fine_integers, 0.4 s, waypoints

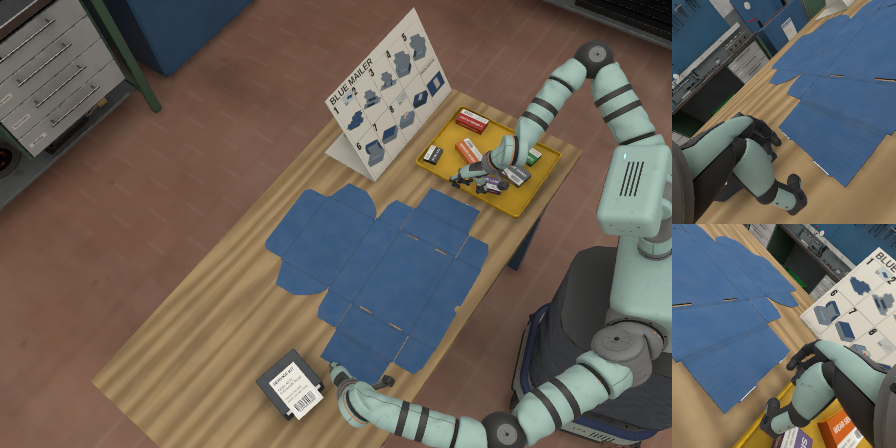R 538 -171 43, -5 14 -99, 100 -3 -5, 29, tips 13 11 91, 13 67 91, 6 36 62. L 677 436 44, -9 -10 -99, -90 43 4, 29, tips 13 -11 90, 13 -68 91, 5 -37 63. Base. Camera 462 708 1423, 25 -42 -87, -93 -34 -10
53764,-17100,4346,-21604,-20932,-946,2851,1316,1080,9106,1303,6740,9145,551,3644,6248,67667,43572,4405,16102,-25380,582,2881,1271,-1081,9049,1303,-6761,9124,522,-3683,6260,0,0,0

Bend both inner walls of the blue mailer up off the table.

53725,-16532,941,-22118,-19829,-505,2890,1320,1075,9104,1299,6764,9166,495,3611,6253,67459,43117,853,16294,-25221,543,2806,1232,-1071,9103,1257,-6729,9125,524,-3707,6225,-45,-61,2
